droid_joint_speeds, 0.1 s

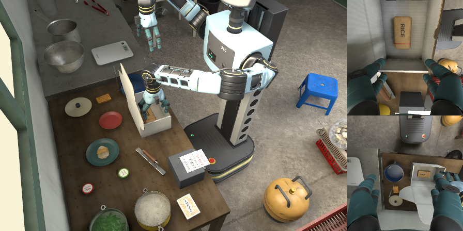R joints 141 38 -105 95 -49 104 147, 404 -150 331, 0 0 -100, 0 100 0, 112, tips 19 -66 131, 19 66 131, -19 66 131, -19 -66 131. L joints 117 21 -115 87 116 -78 52, 499 69 127, 1 0 -100, -100 10 -1, 80, tips 19 48 131, 19 -48 131, -19 -48 131, -19 48 131. Torso joints 576. Base. Camera 808 780 1012, -32 -56 -77, -87 49 0

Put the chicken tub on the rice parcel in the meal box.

[0.00, 0.00, 0.00, 0.00, 0.00, 0.00, 0.00, 0.00, 0.000, 0.000, 0.000, 0.000, 0.000, 0.000, 0.000, 0.000, 0.000, 0.000, 0.000, 0.000, 0.09, 0.66, -0.13, 0.26, -0.15, -0.07, -0.36, 0.28, 0.000, 0.000, 0.000, 0.000, 0.000, 0.000, 0.000, 0.000, 0.000, 0.000, 0.000, 0.000, 0.000, 0.000, 0.000, 0.00]
